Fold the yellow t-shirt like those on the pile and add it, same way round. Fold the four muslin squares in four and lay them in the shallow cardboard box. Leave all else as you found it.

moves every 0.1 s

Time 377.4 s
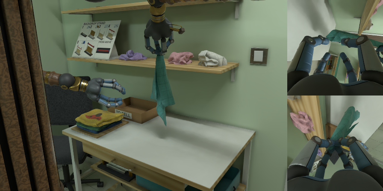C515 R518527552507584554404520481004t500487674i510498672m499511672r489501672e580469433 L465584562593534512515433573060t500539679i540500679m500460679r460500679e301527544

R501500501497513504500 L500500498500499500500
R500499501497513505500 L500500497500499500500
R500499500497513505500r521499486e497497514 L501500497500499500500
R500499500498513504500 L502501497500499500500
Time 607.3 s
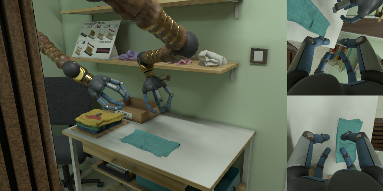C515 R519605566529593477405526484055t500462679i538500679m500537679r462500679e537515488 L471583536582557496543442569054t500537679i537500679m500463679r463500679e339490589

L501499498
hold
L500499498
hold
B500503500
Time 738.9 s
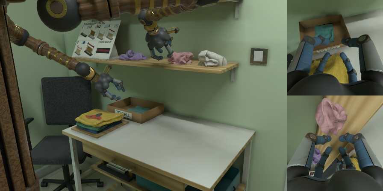C515 R527534598534569564430564469042t500469679i531500679m500531679r469500679e549470460 L454599631565564542576442470062t500542678i539500678m500460678r461500678e318505615

R508500510502506505500 L493487479492501492500t500500501i501500501m500499501r499500501
R508500511502506504500 L495487477491501492500t500499500i498500500m500502500r502500500
R510501511502506504500 L497486476491501492500t500492497i489500496m500512496r512500496e479511491
R510502511503506505500 L498487476491501492500t500497501i499500501m500502501r501500501
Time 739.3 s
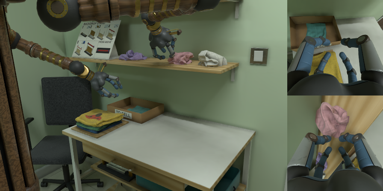C515 R532535604535570563423559477042t500469679i531500679m500531679r469500679e549473464 L452593620573560533568430478050t500537677i533500676m500467676r467500676e307508611

R509503511503505505500 L499488475491501492500
R510503510502505504500e497506512 L500488474491501492500t500501501i500500501m500500501r500500501
R509502509502506504500 L500490474491501492500t500492497i488500496m500512496r512500496
R507503509502506505500 L501492473490501491500t500499500i500500501m500500501r500500501
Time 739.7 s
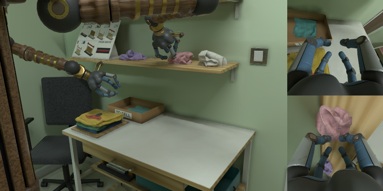C515 R536537609535570562417554486042t500469679i531500679m500531679r469500679e548476467 L453588609580554524558419488043t500533677i529500676m500471676r471500676e299514606

R506504508502505504500 L501493474490501492500t500497499i498500499m500502499r502500499
R506504506502504503500 L500494474490502493500t500502502i504500503m500496503r496500503
R505506504 L501495474490502493500t500501500i499500500m500501500r501500500
R504508503 L502497474489503494500t500497499i494500498m500506498r507500498
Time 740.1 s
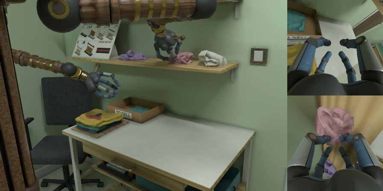C515 R538540612535571561414550491042t500469679i531500679m500531679r469500679e547480470 L454586597587548514548412500046t500535678i531500678m500469678r469500678e294522600

R503509502500500500500 L502498476489503495500t500500501i501500500m500499500r499500500
R503508502 L502499480491502496500t500496499i496500498m500505498r505500498
R501506501 L502499484493502497500t500501501i503500502m500496502r496500502
R500504500 L501499488495502498500t500499499i499500500m500501500r501500500
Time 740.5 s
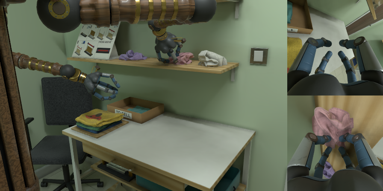C515 R539543613535571561414550491042t500469679i531500679m500531679r469500679e547483471 L455585589590544505543410510042t500532678i530500678m500471677r471500678e292525598

Lt500495499i494500498m500506498r506500498
L500499497t500500501i501500500m500499500r499500500
Lt500498500i497500499m500503499r503500499
Lt500502501i506500502m500494502r494500502
Lm500495502r495500502
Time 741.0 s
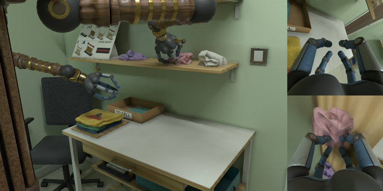C515 R539544614535571561414550491042t500469679i531500679m500531679r469500679e547483471 L455585588590544504543410511038t500530678i528500677m500473677r473500677e292526598

Lt500502501i504500502
R500499498
L501500499
R500499498
